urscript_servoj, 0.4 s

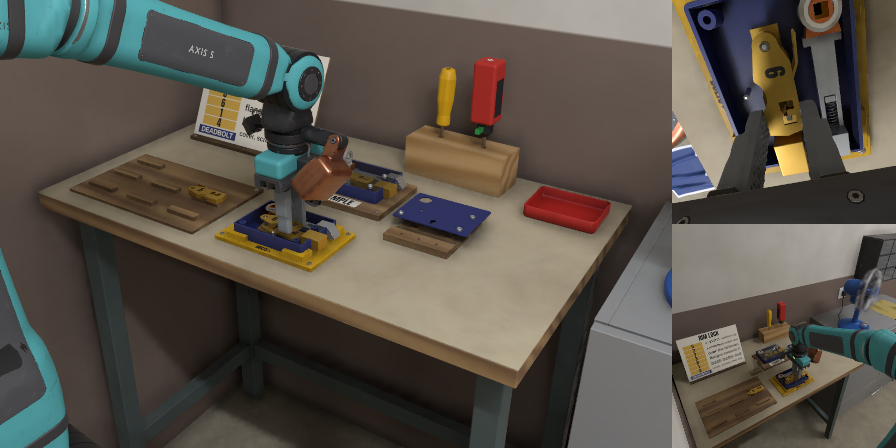R joints 15 -11 125 0 65 84, 500 -115 36, 1 0 -100, 99 -15 1, 25. Camera -406 -599 582, 80 36 -47, 41 -91 0
servoj([0.2560, -0.1899, 2.1873, -0.0014, 1.1333, 1.4703])
rq_move(196)

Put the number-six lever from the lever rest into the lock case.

servoj([0.2543, -0.1860, 2.1957, -0.0016, 1.1212, 1.4721])
rq_move(205)
